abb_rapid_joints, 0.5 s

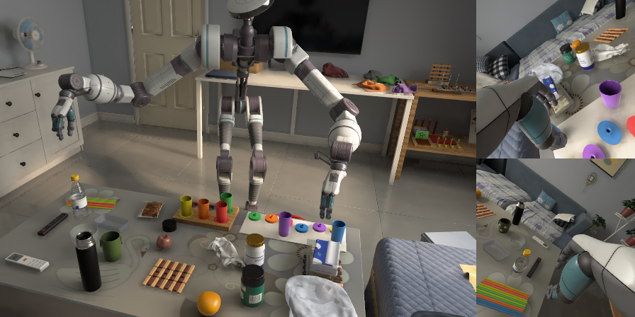R joints 19 51 47 89 60 -73 -16, 520 -852 354, 7 -1 -100, 96 -25 7, 27, tips 21 25 153, 22 90 154, 9 54 93. L joints 73 41 -46 76 54 -50 0, 869 298 160, 0 0 -100, -93 38 0, 68, tips 21 -14 153, 30 -102 155, 6 -102 154. Torso joints 347. Camera 2145 -167 967, -91 7 -41, 6 100 3
T_ROB_R: MoveAbsJ [19.3,51.0,47.4,88.5,59.6,-72.8,-16.1], vmax, fine, tool0;
T_ROB_R: g_MoveTo 26.6;
T_ROB_R: Set_thumb [21.3,25.4,153.3];
T_ROB_R: Set_index [22.0,90.4,154.5];
T_ROB_R: Set_middle [8.7,54.3,92.8];
T_ROB_L: MoveAbsJ [73.1,40.5,-46.2,76.4,54.2,-50.0,0.4], vmax, fine, tool0;
T_ROB_L: g_MoveTo 67.7;
T_ROB_L: Set_thumb [21.0,-13.8,153.0];
T_ROB_L: Set_index [29.9,-102.0,154.8];
T_ROB_L: Set_middle [6.2,-101.9,154.1];
Set_torso [346.9];

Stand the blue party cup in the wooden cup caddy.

T_ROB_R: Set_thumb [21.5,25.7,153.0];
T_ROB_R: Set_index [21.8,90.0,154.4];
T_ROB_R: Set_middle [8.6,53.6,92.4];
T_ROB_L: MoveAbsJ [75.0,40.0,-45.5,68.9,54.7,-48.1,-0.1], vmax, fine, tool0;
T_ROB_L: g_MoveTo 68.0;
T_ROB_L: Set_thumb [21.1,-13.5,153.0];
T_ROB_L: Set_index [29.8,-101.7,154.8];
T_ROB_L: Set_middle [6.3,-101.6,154.1];
